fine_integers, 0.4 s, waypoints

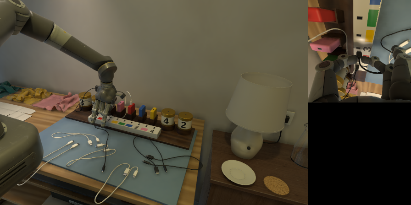R 701 125 101, 15 14 -98, -99 -2 -16, 9, tips 0 -18 159, 30 99 175, 0 14 160, -30 105 172. Base. Camera -74 -423 627, 84 30 -45, 36 -93 4
70058,12526,10052,-21014,20470,-162,909,0,-1818,15879,3034,9873,17501,0,1421,16030,-3034,10473,17222,0,0,0

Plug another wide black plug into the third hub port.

70058,12572,10035,-21009,20442,-163,0,0,-218,14879,3034,9832,17522,0,-879,14530,-3034,10440,17241,11,0,0
